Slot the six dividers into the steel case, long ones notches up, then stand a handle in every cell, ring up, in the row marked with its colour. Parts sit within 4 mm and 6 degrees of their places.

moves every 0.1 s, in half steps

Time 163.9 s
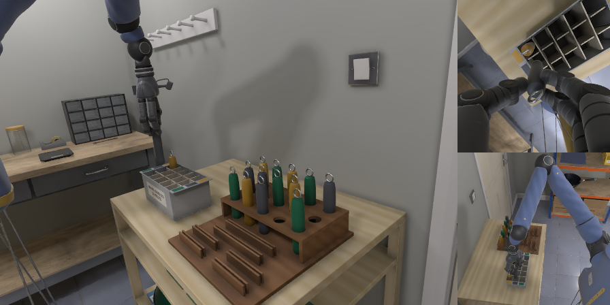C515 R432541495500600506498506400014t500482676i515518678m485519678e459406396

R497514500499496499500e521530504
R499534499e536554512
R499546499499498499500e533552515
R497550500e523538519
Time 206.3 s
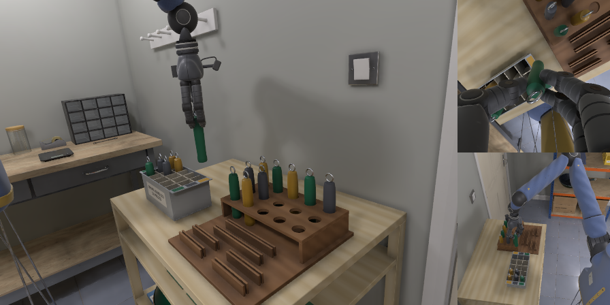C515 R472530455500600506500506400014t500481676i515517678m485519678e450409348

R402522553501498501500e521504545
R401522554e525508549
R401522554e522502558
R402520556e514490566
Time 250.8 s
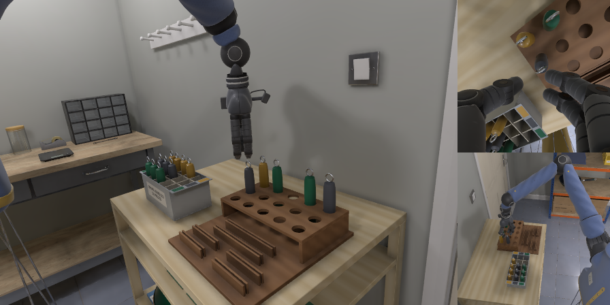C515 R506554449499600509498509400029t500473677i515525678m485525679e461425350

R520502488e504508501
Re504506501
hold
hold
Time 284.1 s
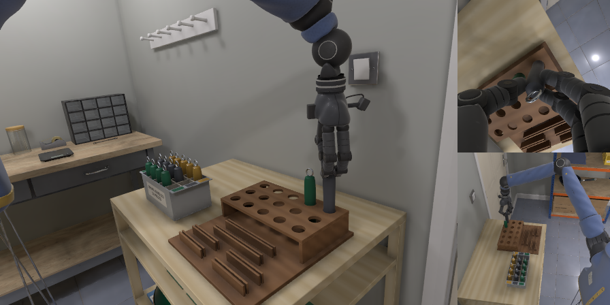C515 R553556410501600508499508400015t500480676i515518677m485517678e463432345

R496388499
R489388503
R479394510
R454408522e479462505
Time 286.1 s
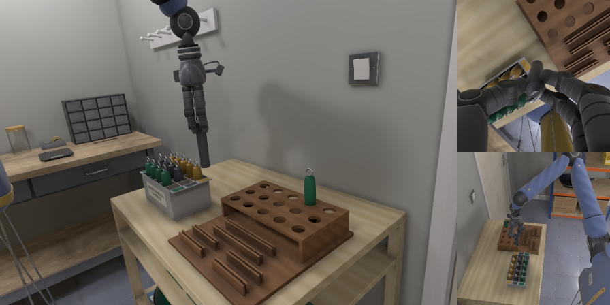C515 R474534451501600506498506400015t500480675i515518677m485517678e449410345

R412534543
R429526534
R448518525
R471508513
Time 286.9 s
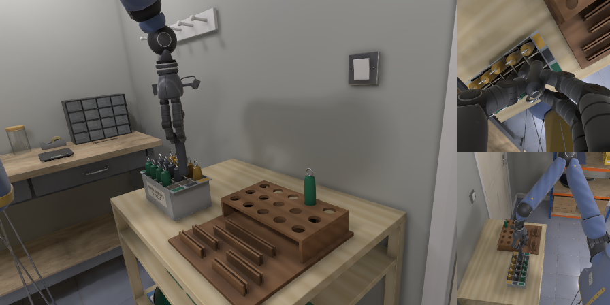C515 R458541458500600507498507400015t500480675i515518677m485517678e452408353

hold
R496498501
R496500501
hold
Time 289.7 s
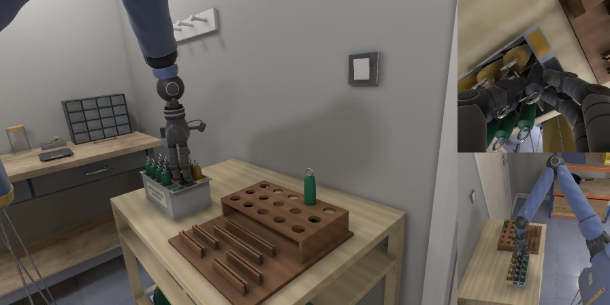C515 R458572459499600507502507400023t500477676i515522678m485522678e465422364

Rm500502500
hold
R497494500t500499501
R497476500
R497454500t500498501i500502501m500502500
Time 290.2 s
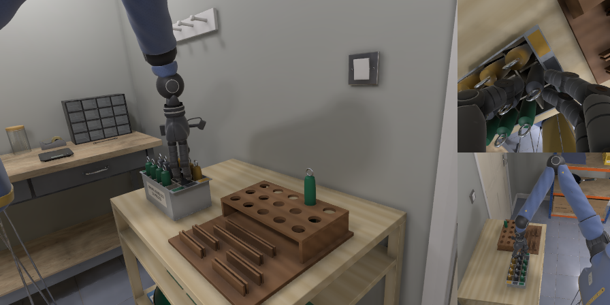C515 R458569459500600507502507400027t500474677i515524678m485524678e464421364

R497428500
R496410499t500499500
R500406497
R508414497
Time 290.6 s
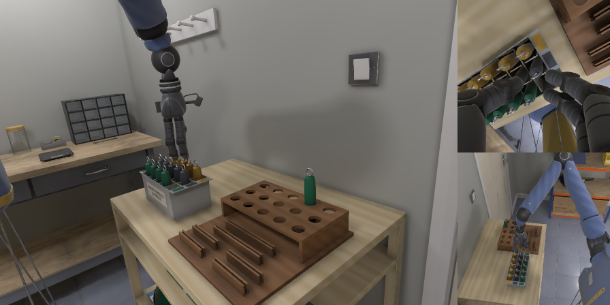C515 R458550458500600507502507400029t500473677i515525679m485526678e457414356

R535436487e481492462
R560462475e492512459
R583486466
R591502460
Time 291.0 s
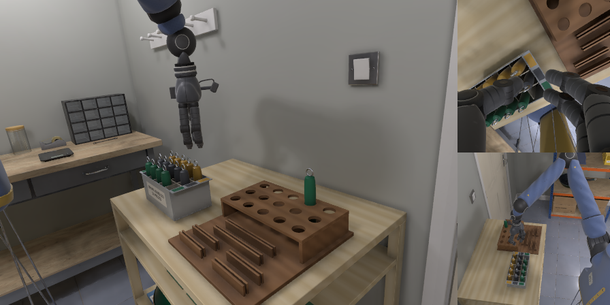C515 R473544452499600507502507400030t500473677i515525679m485526678e454414348

R594508460500502497500
R593510461500502497500
R591510460
R593512459
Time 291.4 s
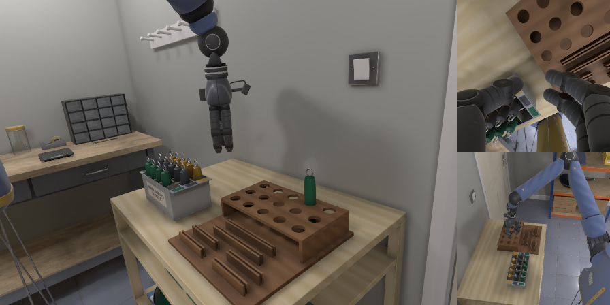C515 R494547443499600507501507400030t500473677i515525679m485526678e455419343

R595512459500502497500e513526493
R595512459e514526497
R594512460500502497500e514522505
R594510460
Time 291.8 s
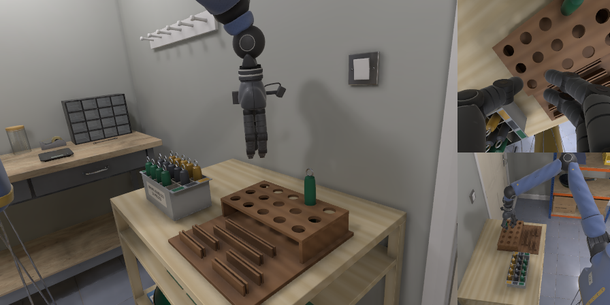C515 R515550434499600508500508400030t500473677i515525679m485526678e457423342

R594510460
R594510460500502497500
R590512462
R584510464
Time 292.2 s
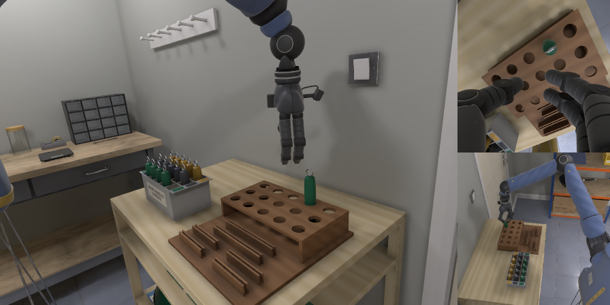C515 R536554426499600508499508400030t500473677i515525679m485526678e460425347

R569506472
R546502481
R522498488
hold
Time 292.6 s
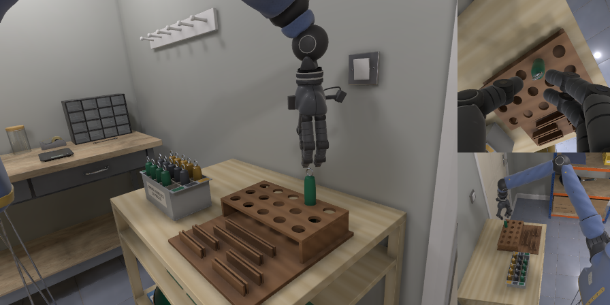C515 R545555422499600508499508400030t500473677i515525679m485526678e462426351

hold
hold
R497512500
R499528501e517530503
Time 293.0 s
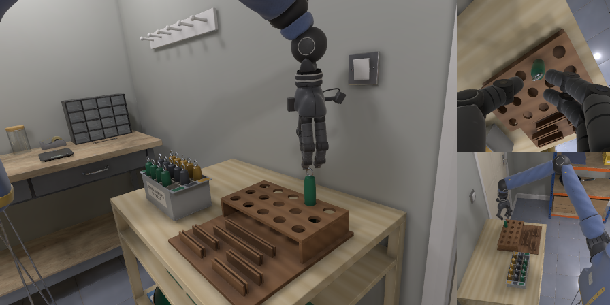C515 R545557422500600508499508400030t500473677i515525679m485526678e462426351

R497540500e518534501
R497544500
R496542501
R496536501t500505500i500495500m500495500
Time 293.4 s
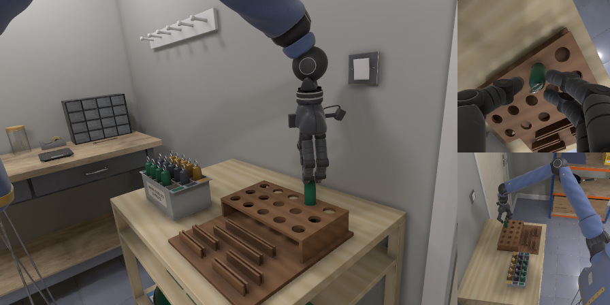C515 R545567422500600507499507400029t500473677i515525679m485526678e465431352

R496528499t500506500i500494500
R496522499t500506500i500494500m500494500
Rt500506500i500494500m500494500
R497500500t500506500i500494500m500494500
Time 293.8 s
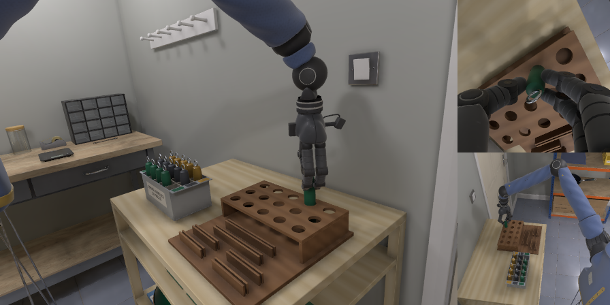C515 R545571422500600508499508400018t500479677i515519679m485520679e467434352

Rt500504498i500496498m500497498
Rt500510495i500492496m500493496
Rt500516493i500488495m500488495
Rt500517493
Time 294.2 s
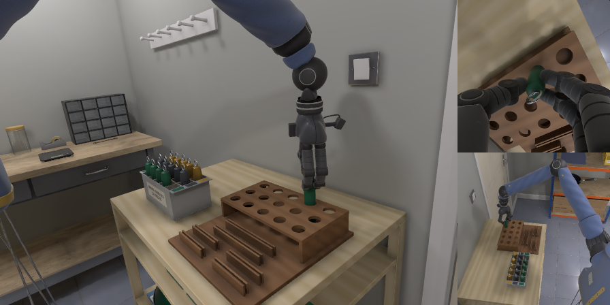C515 R545571422500600508499508400015t500481676i515518678m485519678e467434352

Ri500488496m500488496
Rm500487496
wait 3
R497494500
hold
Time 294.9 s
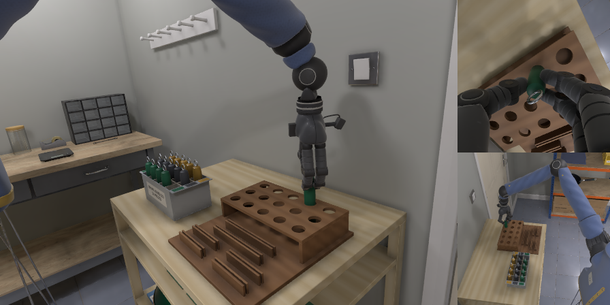C515 R545571422500600508499508400015t500482676i515518678m485519678e467434352

hold
hold
R496476499
R496452499
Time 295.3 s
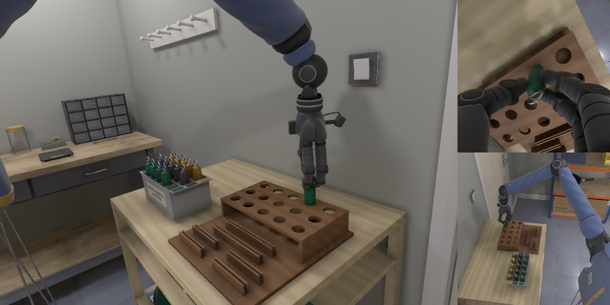C515 R545568422500600508499508400014t500482676i515518678m485519678e466433352

R496424501
R496406501
R497398500e483466503
R493400502
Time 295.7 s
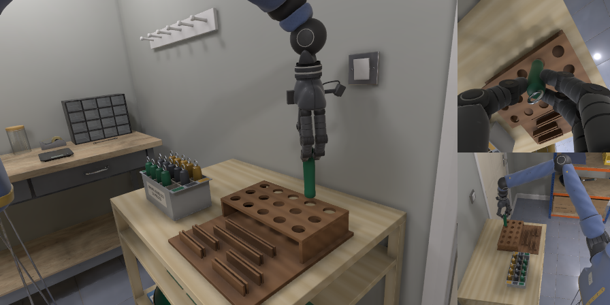C515 R545549422500600508499508400014t500482676i515518678m485519678e461425350

R477416506
R458434512
R430458518
R409480526
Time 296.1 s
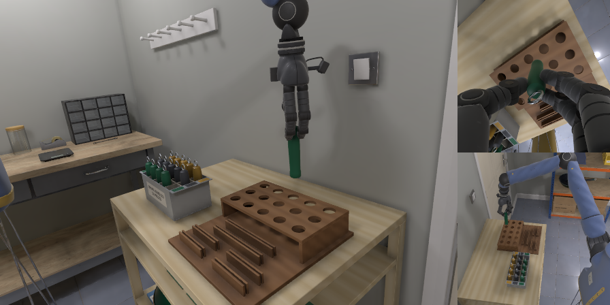C515 R534537425501600508499508400014t500482676i515518678m485519678e455418346

R399494530
R397500532
R397502532500498503500e494510475
R397502532e495512479
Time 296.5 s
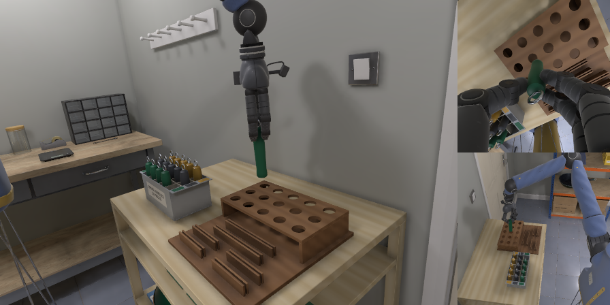C515 R512538432501600508500508400014t500482676i515518678m485519678e452418339

R397502532e497508483
R399502530499498501500e498504490
R397502532
R395504532
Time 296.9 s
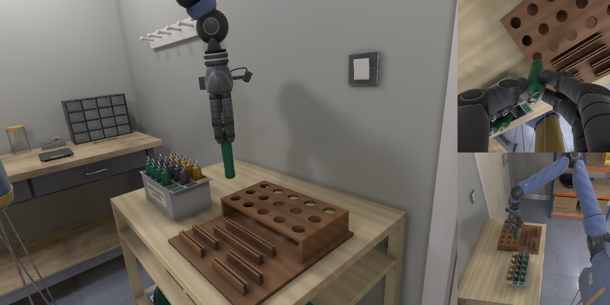C515 R490539439501600507501507400014t500482676i515518678m485519678e450418337

R396502530
R399502530
R397502532500498503500
R397502532
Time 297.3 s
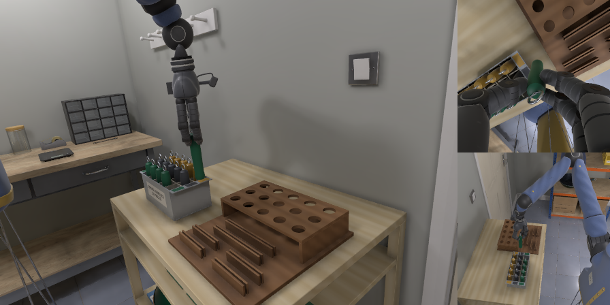C515 R469540446501600507501507400014t500482676i515518678m485519678e450415339

R403502532
R407502530
R425502523501498501500
R445500517
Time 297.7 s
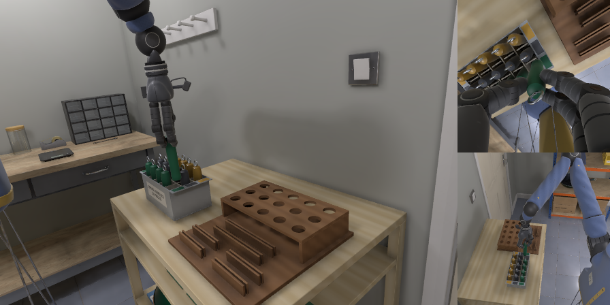C515 R451541451501600506502506400014t500482676i515518678m485519678e450410345

R470498510
hold
hold
hold
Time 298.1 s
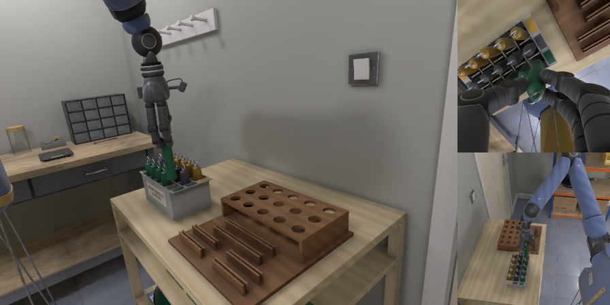C515 R449541452500600507502507400014t500482676i515518678m485519678e450409347

R497510500497496503500
R497526500497494503500
R499536501497496503500
R499538501
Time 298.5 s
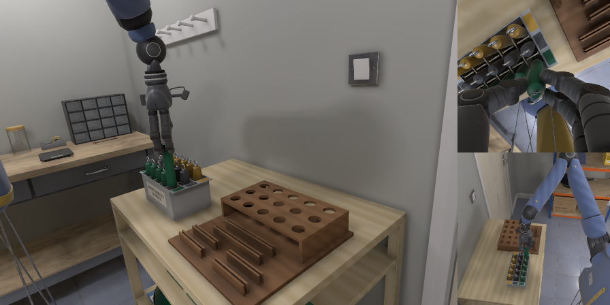C515 R449548452497600505505505400014t500482676i515518678m485519678e452411350

R497544500500498500500
R496552499
R497562500t500515494m500486495e533540515
R497566503e534544519
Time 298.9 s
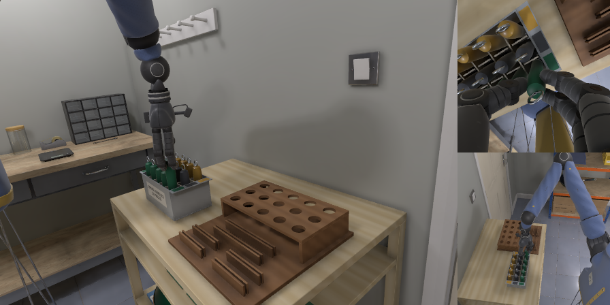C515 R449561452497600505506505400014t500482676i515518678m485519678e458416355

R497560500
R497546500
R497530500
R496520499t500511496i500491497m500490496
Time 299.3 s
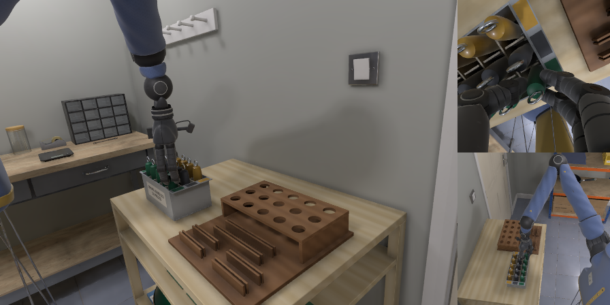C515 R449571452497600505506505400014t500482676i515518678m485519678e463421360

R496510499t500504499i500497499m500496499
Rt500499500i500501500m500501500
Rt500498500i500502500m500502500
Rt500497500i500503500m500503500
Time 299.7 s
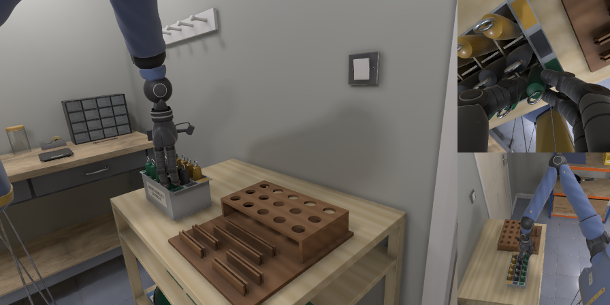C515 R449572452498600505506505400018t500479677i515519678m485521678e463422360

Rt500496500i500505500m500504500
Rm500504500
hold
Rt500499500m500501500
Rt500499500m500499500
Rt500499500m500499500
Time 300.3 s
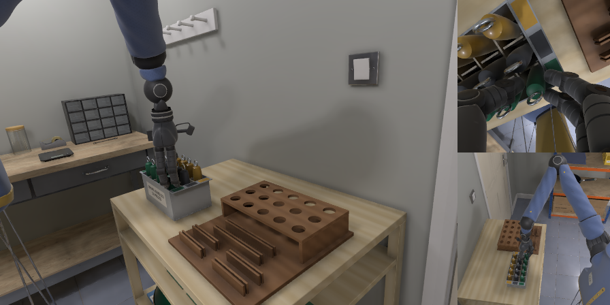C515 R449572452497600505506505400026t500475677i515524678m485524678e464422360

hold
hold
R497480500
R497460500t500496500i500504500m500504500
R497436500t500487500i500512500m500512500
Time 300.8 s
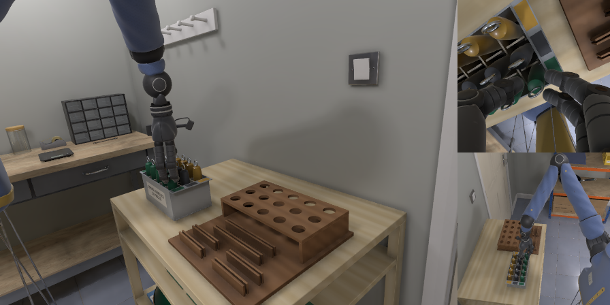C515 R449566452498600505506506400030t500473677i515526678m485526678e462420358

R497418500t500487500i500513500m500513500
R497408500t500490500
R499404496
R503404491
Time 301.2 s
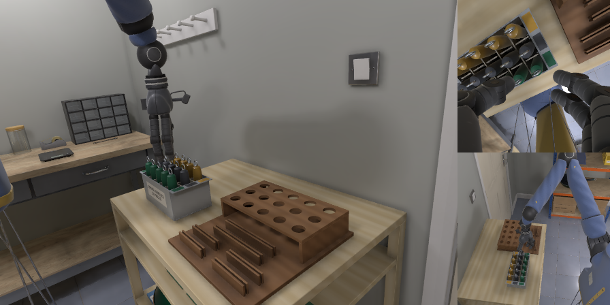C515 R450547451498600506506506400054t500461677i515537678m485537678e454412350

R507404487e464480451
R510410481
R511418480
R511436483
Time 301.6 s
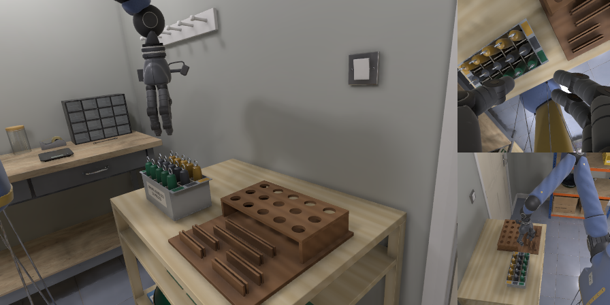C515 R452528447498600506506506400054t500461677i515537678m485538678e445408339

R507454487
R503478494
hold
R497498500
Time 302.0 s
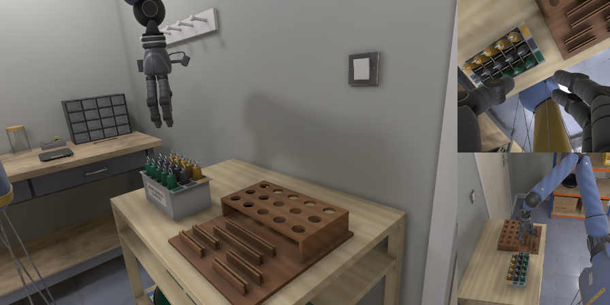C515 R454525446497600505506505400054t500461677i515537678m485538678e442406337

hold
Rt500504500i500495500m500495500
R496498507501494499500t500512500i500488500m500488500
R496498516501484499500t500512500i500488500m500488500
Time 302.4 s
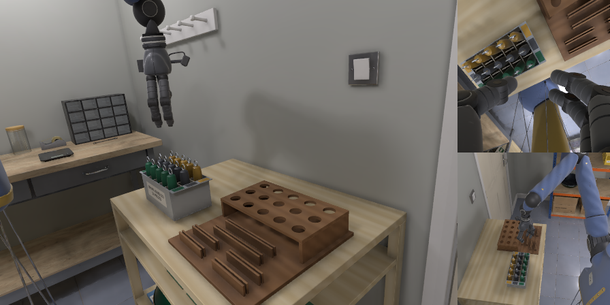C515 R453525447498600506509506401041t500468677i515531678m485531678e442406338

R496498524500476500500t500501500i500499500m500499500
R496496530500468500500t500505499i500495499m500495499
R496498533501464501500t500504500i500496500m500496500
R496498530501464501500t500507499i500494499m500494499
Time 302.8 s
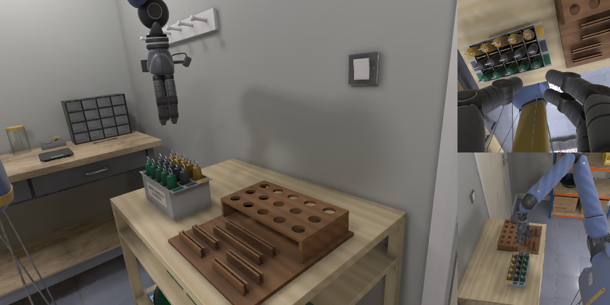C515 R453525454496600505532506406029t500474676i515525678m485525678e443402345

R496500527503462500500t500511497i500491498m500491498
R496500527503462500500t500502499i500498499m500498499
R496502527503464500500t500498501i500501501m500501501
R496502530503462500500
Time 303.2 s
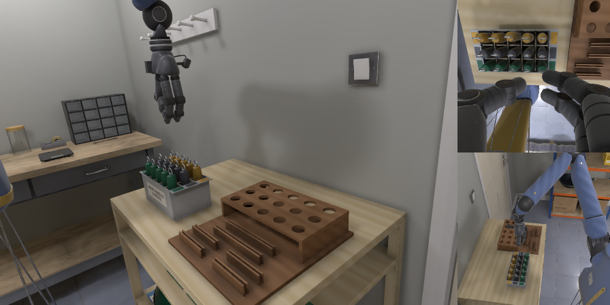C515 R453526460494600505558507419023t500477676i515522678m485522678e444399352

R498506528501462501500
R496508527501464501500e513502532
R496510527503464500500e513502529
R498512526503462500500e512502531
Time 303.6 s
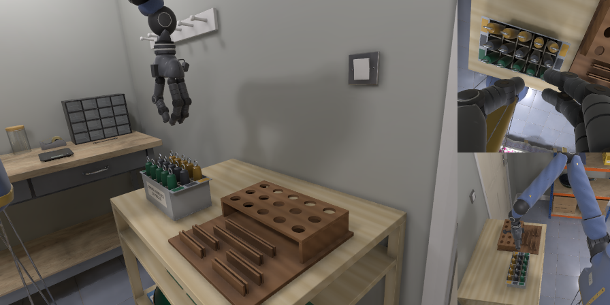C515 R453528466492600503578508438025t500475677i515523678m485523678e446397360

R496516527503462500500e512502537
R495520526501464499500e513504538
R496528527500464500500e526516539
R498536528501464501500e542538532
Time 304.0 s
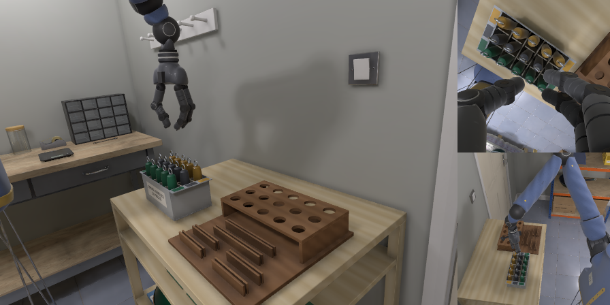C515 R453534472491600501592509463025t500475677i515523678m485523678e449398370

R498540528503462500500e540538533
R496540527503462500500
R493542530503464500500
R492544531503464500500e529532545
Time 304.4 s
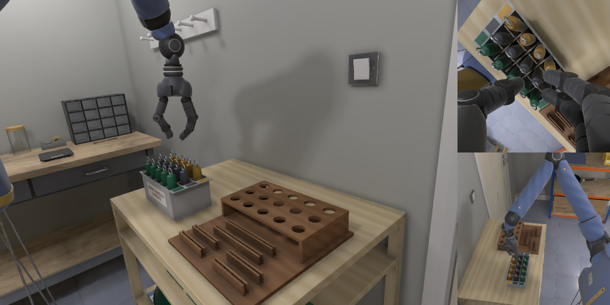C515 R453544478490600500599510490025t500475677i515523678m485523678e455402380

R495544531503464500500e539548537
R499546530501466501500e535540542
R499538524501472501500e521524542
R496526518501482499500e510514530
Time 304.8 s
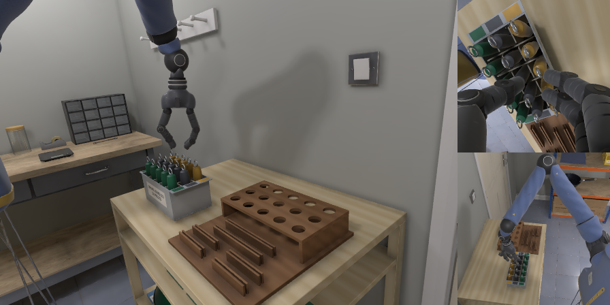C515 R453554484490599498598511514025t500475677i515523678m485523678e461409390

R493510510501490499500
hold
hold
R499498499
